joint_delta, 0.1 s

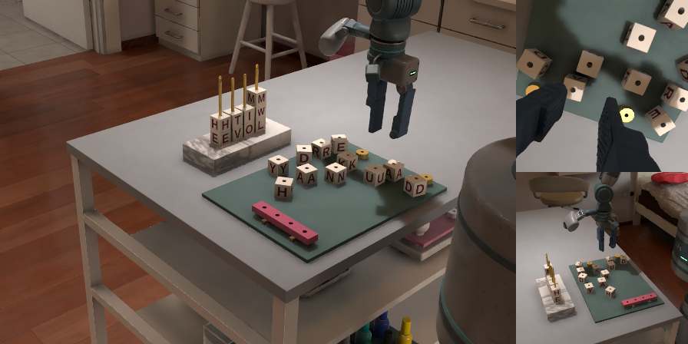R joints 13 41 116 -2 22 69, 488 -119 108, 1 0 -100, 99 16 1, 36. Torso joints 220. Base. Camera -387 827 679, 70 -53 -47, -59 -81 2

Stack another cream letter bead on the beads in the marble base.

R513529520487453501500 B500500500
